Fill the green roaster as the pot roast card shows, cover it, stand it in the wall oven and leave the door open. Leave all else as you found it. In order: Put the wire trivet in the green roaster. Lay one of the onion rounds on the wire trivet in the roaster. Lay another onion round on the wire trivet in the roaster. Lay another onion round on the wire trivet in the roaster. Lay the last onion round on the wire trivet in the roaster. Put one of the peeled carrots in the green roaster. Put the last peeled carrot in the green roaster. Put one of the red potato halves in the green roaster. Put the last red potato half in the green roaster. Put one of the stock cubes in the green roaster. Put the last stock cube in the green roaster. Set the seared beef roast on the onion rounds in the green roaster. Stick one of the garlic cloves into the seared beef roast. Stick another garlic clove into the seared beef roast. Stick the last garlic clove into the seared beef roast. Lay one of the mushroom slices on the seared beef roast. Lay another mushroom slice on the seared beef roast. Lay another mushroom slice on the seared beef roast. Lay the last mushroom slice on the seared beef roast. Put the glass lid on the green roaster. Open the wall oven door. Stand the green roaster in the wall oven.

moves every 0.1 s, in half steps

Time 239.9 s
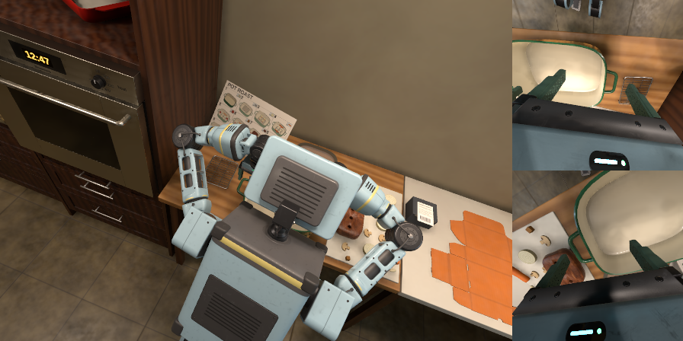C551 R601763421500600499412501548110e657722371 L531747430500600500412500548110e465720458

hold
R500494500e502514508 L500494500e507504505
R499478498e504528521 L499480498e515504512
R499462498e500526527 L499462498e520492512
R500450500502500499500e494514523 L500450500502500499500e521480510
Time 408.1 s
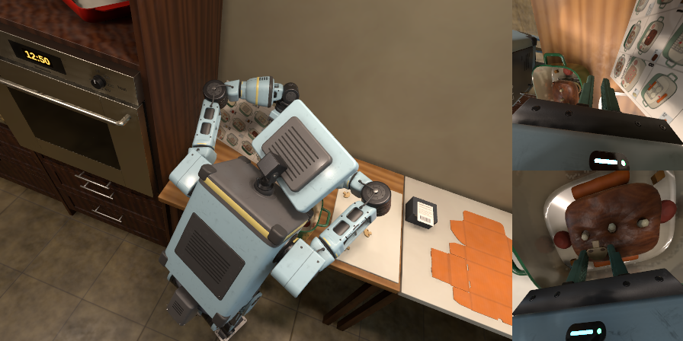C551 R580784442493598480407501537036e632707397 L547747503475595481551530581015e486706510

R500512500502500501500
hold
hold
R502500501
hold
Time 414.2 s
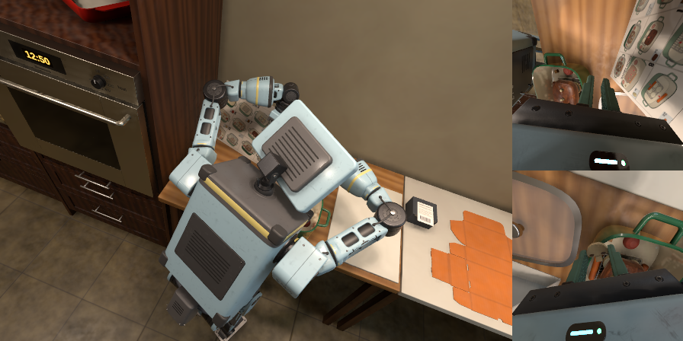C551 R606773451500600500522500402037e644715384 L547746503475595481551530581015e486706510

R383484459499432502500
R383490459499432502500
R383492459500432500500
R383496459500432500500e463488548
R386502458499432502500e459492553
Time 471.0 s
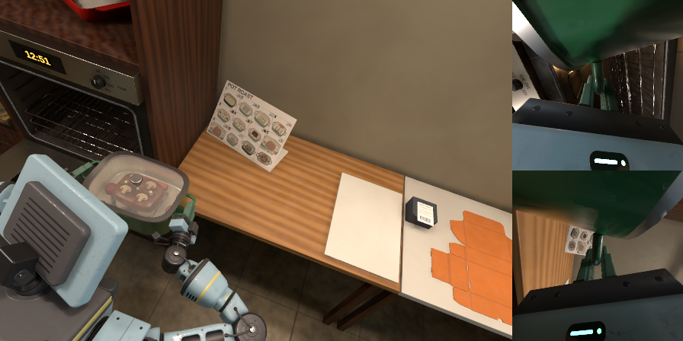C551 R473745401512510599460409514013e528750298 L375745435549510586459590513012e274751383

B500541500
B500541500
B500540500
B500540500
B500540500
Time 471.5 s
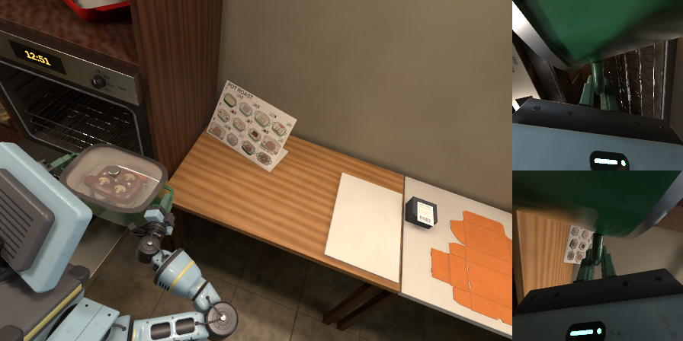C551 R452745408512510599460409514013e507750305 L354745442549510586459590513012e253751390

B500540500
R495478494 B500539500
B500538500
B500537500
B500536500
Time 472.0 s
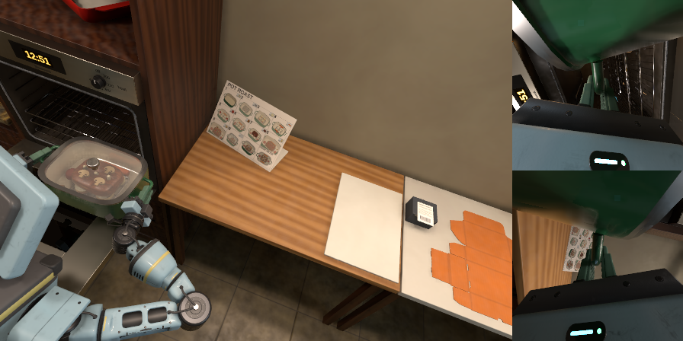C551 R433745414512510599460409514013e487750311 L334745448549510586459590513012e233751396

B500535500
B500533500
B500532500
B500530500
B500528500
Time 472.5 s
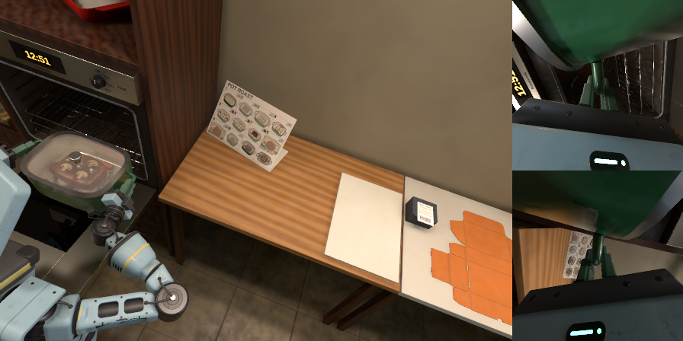C551 R416745420512510599460409514013e471750317 L318745453549510586459590513012e216751402

B500526500
B500524500
B500522500
B500520500
B500518500
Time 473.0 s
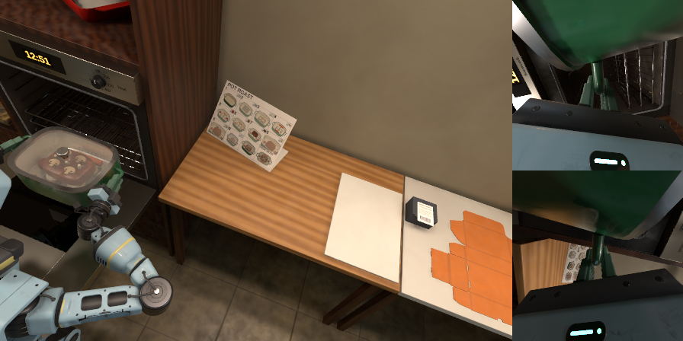C551 R405745423512510599460409514013e459750321 L306745457549510586459590513012e204751405

B500515500
B500513500
B500510500
B500507500
B500505500
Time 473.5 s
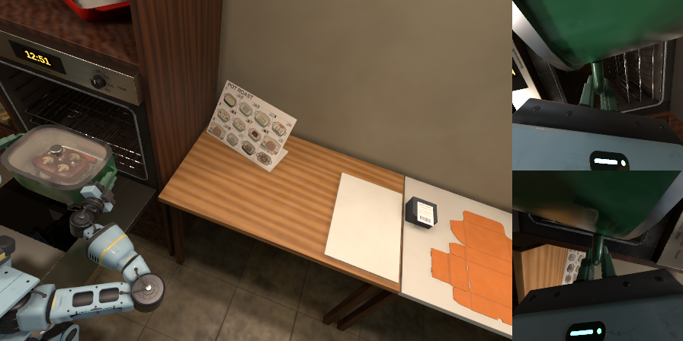C551 R399745425512510599460409514013e453750322 L301745459549510586459590513012e198751407

hold
B502503500
B507509500
B514517500
B521523500
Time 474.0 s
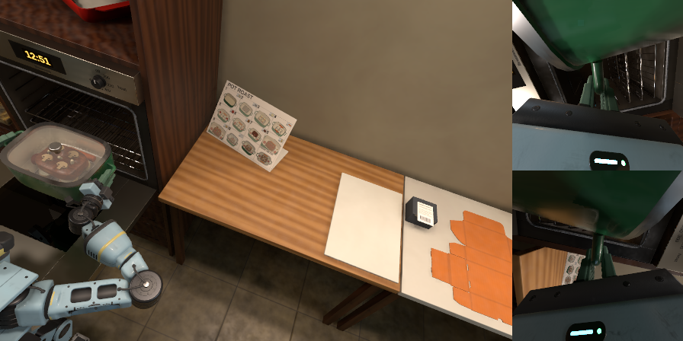C551 R396745429512510599460409514013e450750326 L298745463549510586459590513012e195751412

B526529500
B529532500
B529533500
B528532500
B525528500
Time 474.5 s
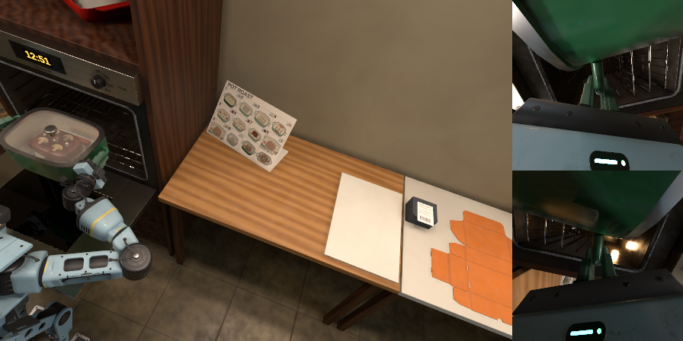C551 R384745450512510599460409514013e438750346 L286745484549510586459590513012e184751431

B520523500
B514516500
B508509500
hold
hold
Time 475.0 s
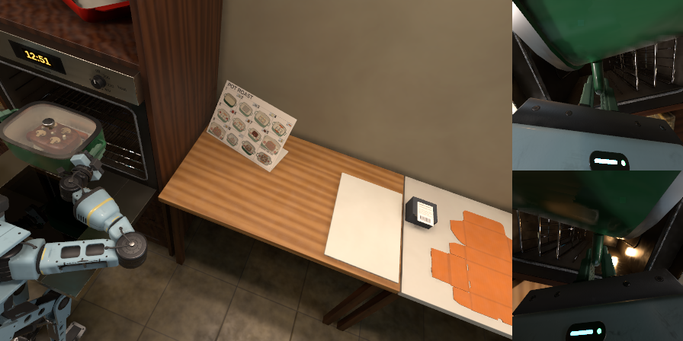C551 R380745457512510599460409514013e433750355 L282745491549510586459590513012e179751439

hold
hold
hold
hold
hold
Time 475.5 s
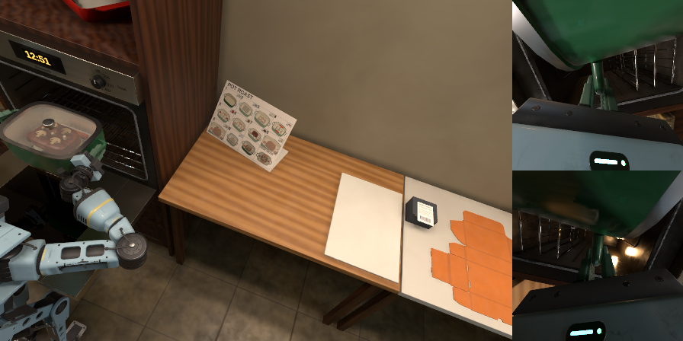C551 R380745457512510599460409514013e433750354 L282745491549510586459590513012e179751439

hold
R500486500500500500500 L500486500500500500500
R501486512 L501484512
R504480529 L505480531
R509474546509500499500 L509472546508500497500
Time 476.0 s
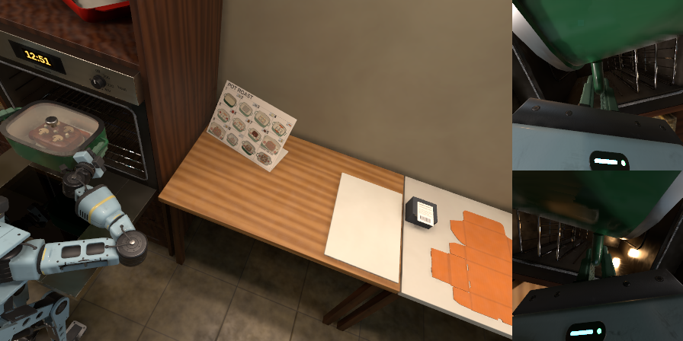C551 R381746462512512599460410516013e433750357 L283746496549512586458590511012e180751440

R513474562 L513474562508500497500e523500518
R516476573506500498500e486502545 L517474571e528500522
R519476578e482500547 L522474578e534500527
R522476578e481498546 L524474577e538498529
R524478577e481498546 L524476574e543498528
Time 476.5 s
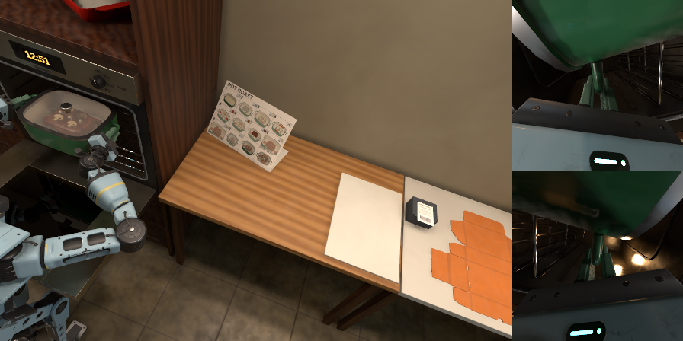C551 R387746485512511599460410515013e429752369 L289746519549511586458590512012e189752446

R524476574e478496545 L526474573e547498528
R526476573e478496545 L527474572e549496526
R524476574e475492548 L527474572e552492527
R524474574e472490550 L528472573505500496500e556490526
R524472574e468488551 L527470572e559488524
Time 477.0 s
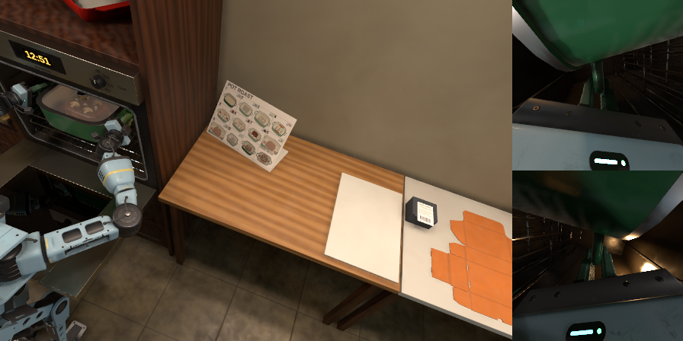C551 R395746506512511599460410515013e422752382 L296746540549511587458590512012e203751454

R523474572e464486553 L527472572e565486522
R522474571e460482554 L526470570505502496500e567482521
R520472565e459480552 L524470564e567478518
R517472557e458480548 L523470555e567476513
R511476539e465484537 L517474537e555484507
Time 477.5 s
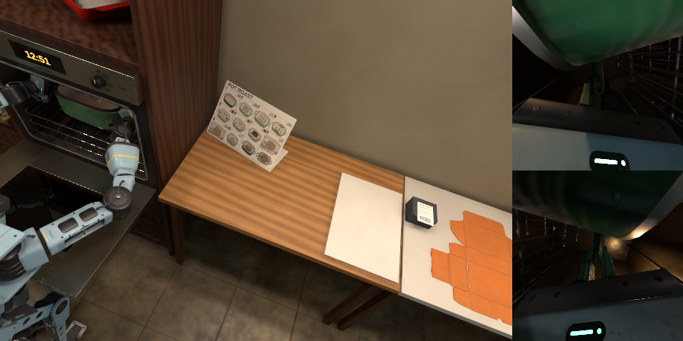C551 R402747529512510599460410515013e410749397 L303748563549511586458590513012e221747459

R505482521e475492523 L510480517e538494505
R500490503e488500511 L504486499e518502501
R495492494e495506504 L501488492e507508500
R494492492e497508502 L500490490e507508500
R496492495e495506504 L501488492e509506499
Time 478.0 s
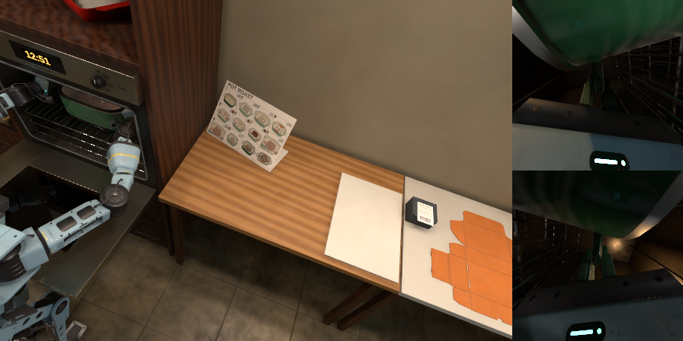C551 R403751532512510599460410514013e406750400 L304751566549510586458590513012e227749459

R498496497e495500504 L503490493500500497500e508502501
R498498497e496498505 L504492495e508498501
R498500497e497502502 L504494495e504498502
Re498502501 Le503498500
Le501498502
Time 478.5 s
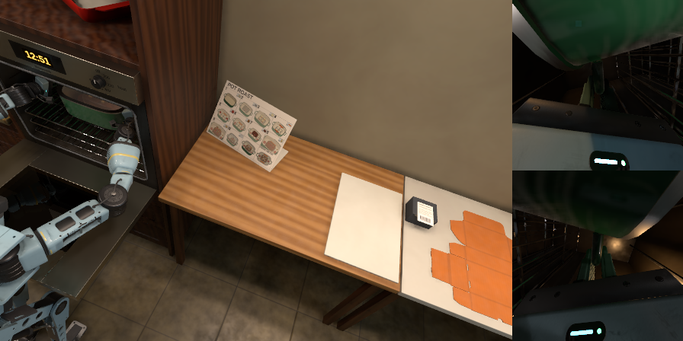C551 R403751532512509599460409513013e406750401 L304752566549509587459590514012e228750459

hold
hold
R499508498500500500536 L505504496499500498536
R499506498 L505506496499500498537
hold
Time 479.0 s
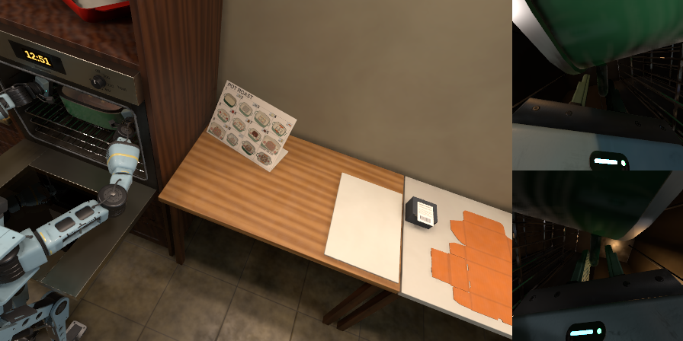C551 R403751532512508599460409512028e405751401 L305751565550508586460590514029e229750459

hold
hold
L497504500500500500500
hold
hold
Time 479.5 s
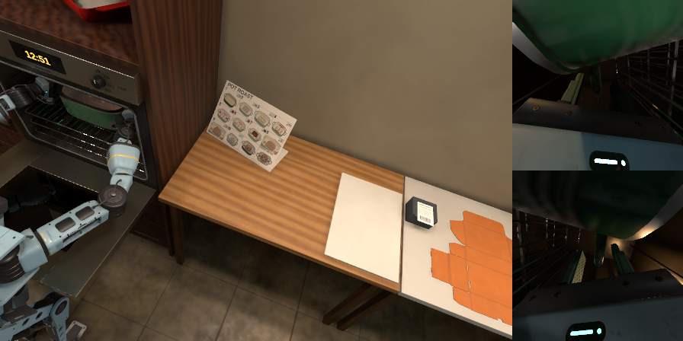C551 R403752531512509599460409513049e405751401 L305753565550509586460591514049e229751459

hold
R497496485 L492496489e480496500
R495494469 L483494473e458500496
R494490450 L474490457
R493488439e548498450 L471490447
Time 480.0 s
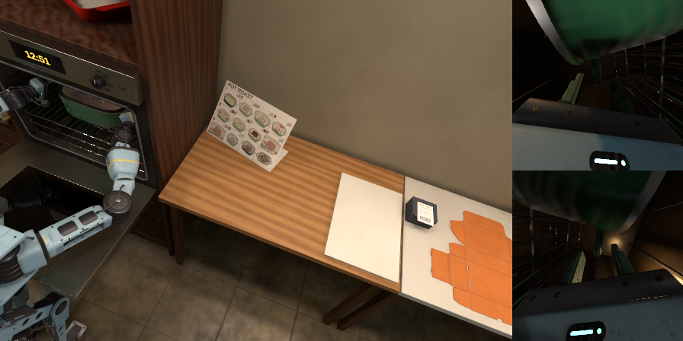C551 R402751525512509599460409513049e410753396 L302752560549509586460590514049e221752458

R491490433e547500449 L469490441
R485490432e541504448 L469490436
R475492422e540508443 L469492424
R467490407e540506439 L470494408
R459494396e539506435 L470494394
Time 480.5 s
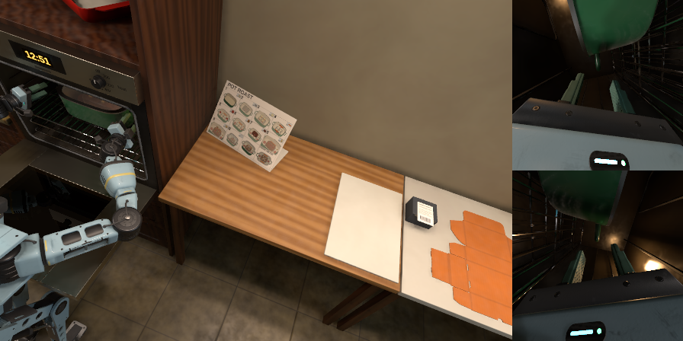C551 R396749502512509599460409513049e422754381 L293750538549509586460591514049e202755453

R456492391e535504435 L469492386
R456496391e530502439 L468494385
R456492391e525498442 L469492386
R456494396e521498448 L471496392
R460494408e517496458 L474494403
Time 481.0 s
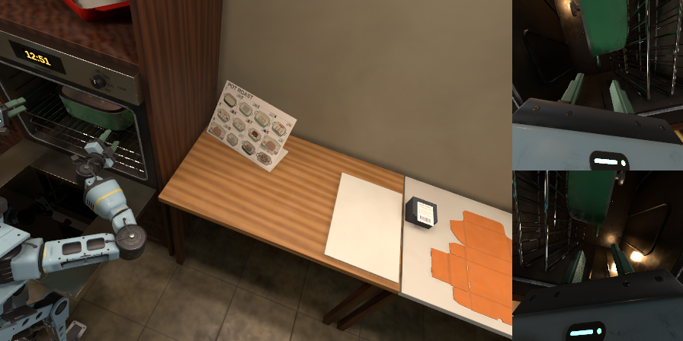C551 R385748475512509599460409513049e430754365 L285748510550508586460591514049e185755443

R471498432 L481498430
R482498459 L488498457498500501500
R493500483 L496500481
R498500497
hold
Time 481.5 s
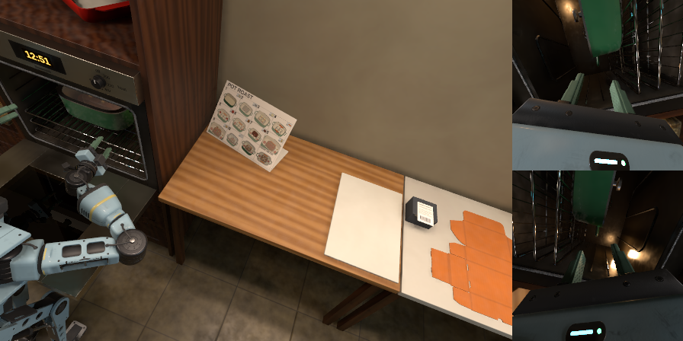C551 R381747465512509599460409513049e431754360 L282748499549509586460590513049e181755440

hold
hold
hold
hold
hold
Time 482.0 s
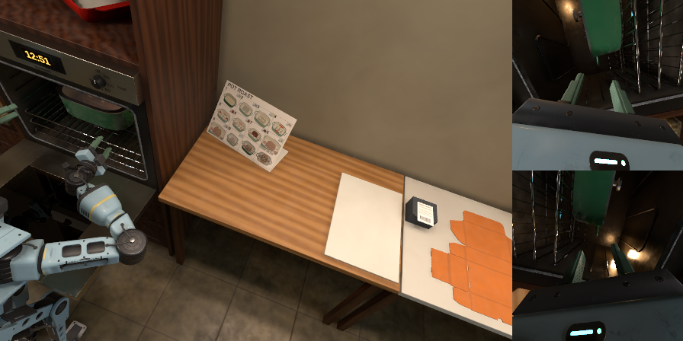C551 R381747465512509599460409513049e431754361 L282748499549509586460590513049e181755440

hold
hold
hold
hold
hold
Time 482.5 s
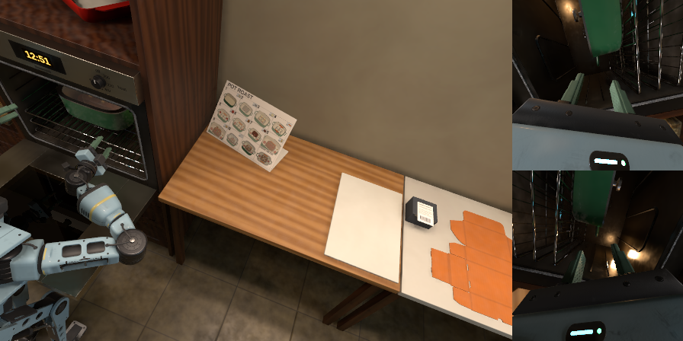C551 R381747465512509599460409513049e431754361 L282748499549509586460590513049e181755440

done
